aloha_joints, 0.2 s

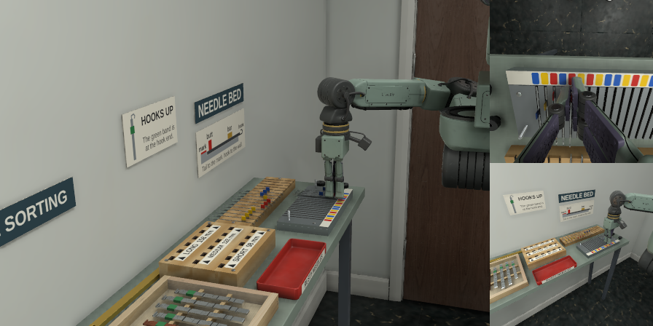R joints 89 99 -73 133 -72 96 -135, 536 -121 45, 0 0 -100, -2 100 0, 1. Torso joints 578. Base. Camera 220 1232 523, 37 -89 -28, -93 -37 -3
[1.558, 1.732, -1.277, 2.320, -1.253, 1.674, -2.364, 0.01, 0.578, 0.000, 0.000, 0.000]

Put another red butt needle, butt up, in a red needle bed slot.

[1.560, 1.731, -1.290, 2.326, -1.263, 1.663, -2.364, 0.00, 0.578, 0.000, 0.000, 0.000]
